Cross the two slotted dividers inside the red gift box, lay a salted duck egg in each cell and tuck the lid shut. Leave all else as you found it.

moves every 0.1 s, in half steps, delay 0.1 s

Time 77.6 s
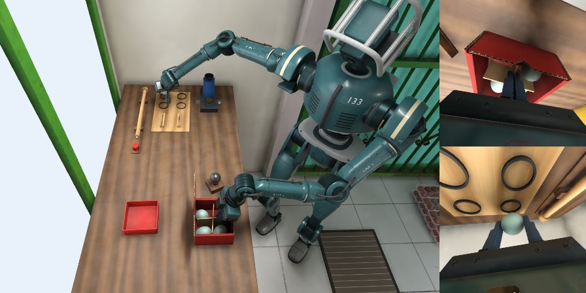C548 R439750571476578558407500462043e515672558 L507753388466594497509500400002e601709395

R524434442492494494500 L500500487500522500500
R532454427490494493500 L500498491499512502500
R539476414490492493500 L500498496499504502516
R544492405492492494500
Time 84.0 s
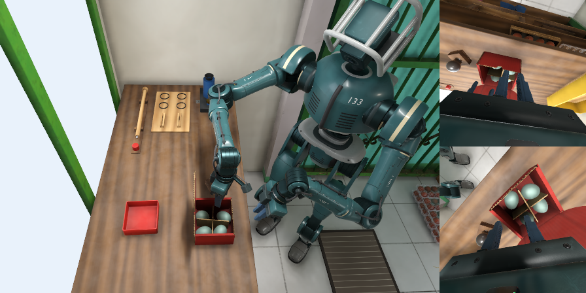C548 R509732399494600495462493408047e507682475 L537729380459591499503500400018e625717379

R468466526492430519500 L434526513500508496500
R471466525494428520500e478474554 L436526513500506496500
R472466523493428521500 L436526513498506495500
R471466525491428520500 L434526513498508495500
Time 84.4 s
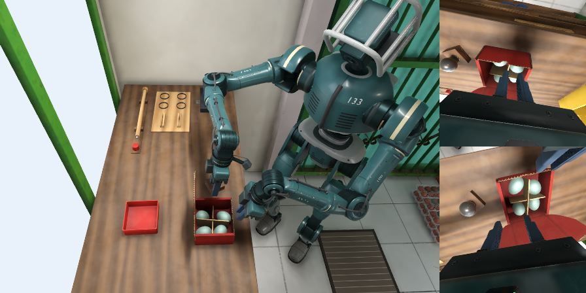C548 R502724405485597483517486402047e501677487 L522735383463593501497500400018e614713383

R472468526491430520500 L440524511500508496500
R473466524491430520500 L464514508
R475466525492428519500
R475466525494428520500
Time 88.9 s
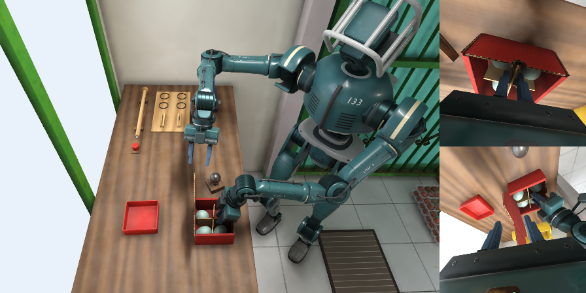C548 R490708417493587452599500485047e498672518 L508752388466594497505499400018e601709395

L509472500e508494486
L521448500
L529438497502504501500
L535440489503508504500
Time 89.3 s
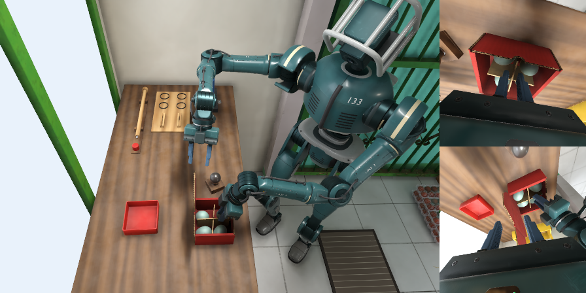C548 R489708417493587452599499485047e498672518 L510746388465594497504499400018e603709392

L547446475503518506500
L561454462506528510500
L573458453507534513500
L578460447508538515500
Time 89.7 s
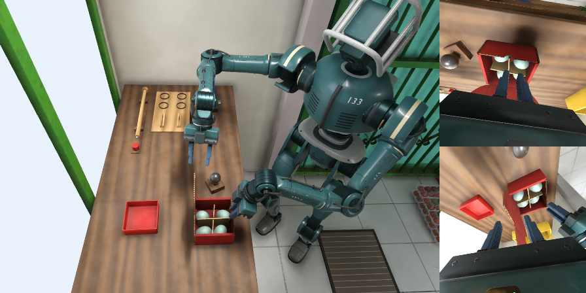C548 R489708417493587452599499485047e498672518 L520734384461592505491501400018e612711383

L579460445508542518500
L579460445509542516500
L582460444508540515500
L575462449508536515500
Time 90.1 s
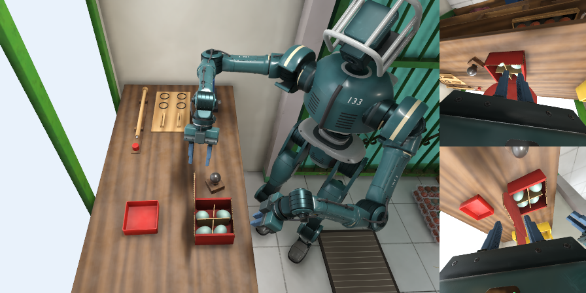C548 R490708417493587452599499485047e498672518 L540724370453585525459504409018e632712371

L547476468506524510500
hold
hold
hold
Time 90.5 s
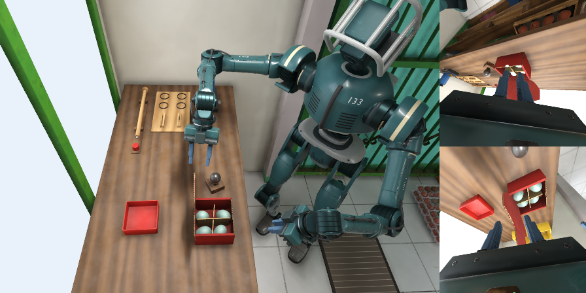C548 R489708417493587452599500485047e498672518 L548719365453581534446504416018e636711368

hold
B501502498
L500500500 B502505495
B503509491
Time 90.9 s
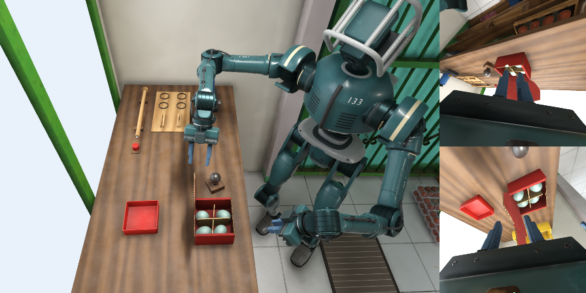C548 R489708418493587452599499484047e499672518 L548719365453581534445504416018e636711367

B504512487
B506516483
B507519479
B508522476
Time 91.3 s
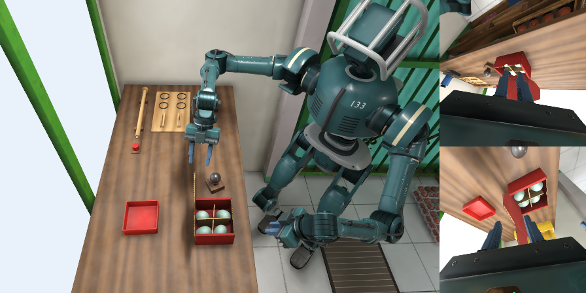C548 R490708418491587452598499480047e502672518 L546719363454581536442504419018e634711363

B509525473
B511527470
B512529468
B512531466
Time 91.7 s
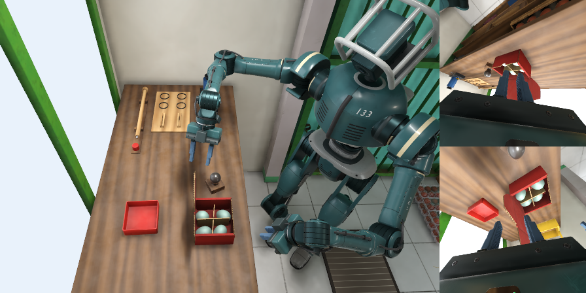C548 R490707419487587453596500472047e511672517 L541719359458581540435504424018e629711352

B513534463
B514535462
B514536460
B515537459
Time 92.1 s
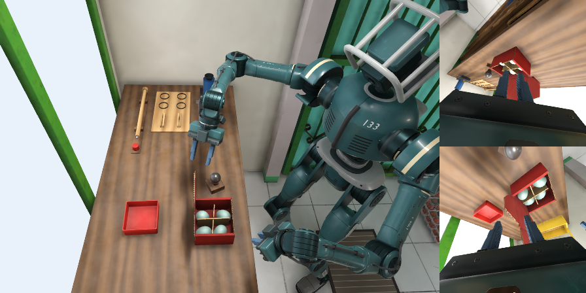C548 R490708420481587455592500461047e522672515 L534719354463581545427504432018e621711338

B515538459
B515538459
B515537459
B515537459
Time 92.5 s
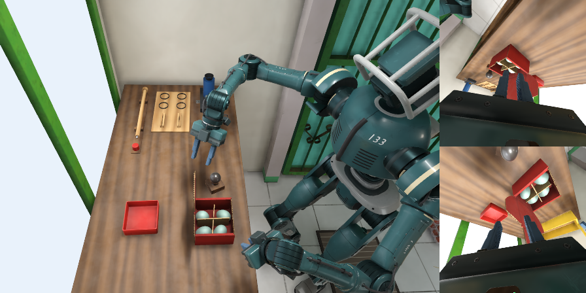C548 R491708421476587458587500450047e534672512 L526720350469581549419504442018e611711323

B514536460
B514535461
B513534463
B512532466
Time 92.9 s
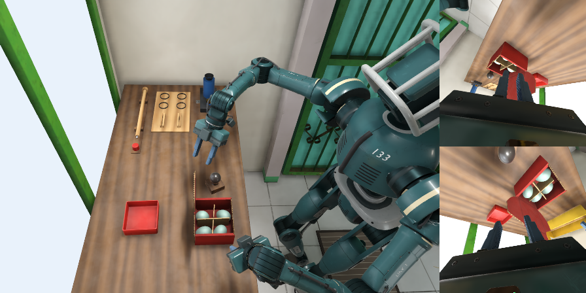C548 R492707422471587461580500440047e546672507 L518719348475581553412504452018e598711310

B512530467
B511528469
B510526472
B508522476
